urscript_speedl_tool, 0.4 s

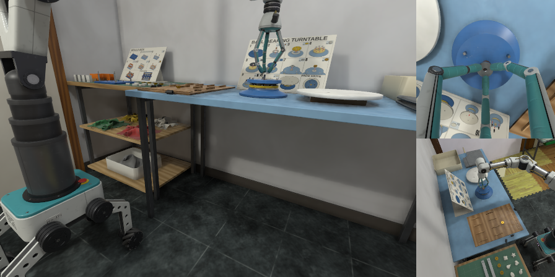R 236 -4 860, 0 100 0, -82 0 57, 20, tips 0 -16 198, 14 9 199, -15 8 199. Base. Camera 879, 1 33 94, 100 -2 0

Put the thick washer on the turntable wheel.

speedl(in_tool([0.000, 0.000, 0.008, 0.00, 0.00, 0.00]), a=5)
rq_move(248)
set_thumb([0.000, 0.000, 0.000])
set_index([0.000, 0.000, 0.000])
set_middle([0.000, 0.000, 0.000])
set_base([0.000, 0.000, 0.000])
